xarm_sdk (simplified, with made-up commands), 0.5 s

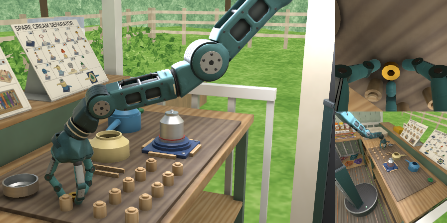R 626 6 28, 0 0 -100, -98 18 0, 43, tips 0 -30 152, 26 15 152, -26 15 152. Base. Camera 546 991 491, -14 -96 -26, -99 15 0
arm.set_servo_cartesian([625.7, 5.8, 28.3, -179.9, 0.2, -100.5])
arm.set_gripper_position(250)
arm.move_thumb(0.0, -29.9, 152.1)
arm.move_index(26.4, 15.2, 152.1)
arm.move_middle(-25.7, 14.8, 152.1)
base.move(0.0, 0.0, 0.0)

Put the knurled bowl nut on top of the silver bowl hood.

arm.set_servo_cartesian([625.7, 5.8, 28.2, -179.9, 0.2, -100.5])
arm.set_gripper_position(157)
arm.move_thumb(0.0, -21.0, 152.8)
arm.move_index(19.3, 11.5, 152.3)
arm.move_middle(-18.7, 11.1, 152.4)
